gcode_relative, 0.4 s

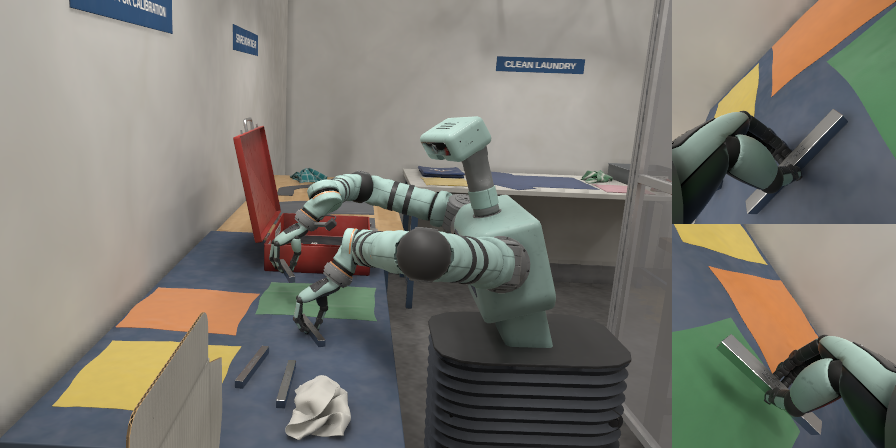R 590 18 74, 0 0 -100, 96 29 0, 9, tips 13 27 104, 19 48 105, 4 49 105. L 505 236 14, 0 0 -100, -93 -36 0, 9, tips 12 -28 104, 14 -50 105, 3 -50 105. Base. Camera 401 1452 528, 5 -97 -23, -100 -6 4

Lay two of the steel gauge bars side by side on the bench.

T1 G91 G1 X0.0 Y0.0 Z0.0 A0.0 B0.0 C0.0 S0.0
T2 G91 G1 X-0.3 Y-0.5 Z0.3 A0.0 B0.0 C0.0 S17.2
T2 M100 (thumb) -0.2 14.6 3.3
T2 M100 (index) -0.1 -11.9 2.2
T2 M100 (middle) -0.1 -8.6 2.0
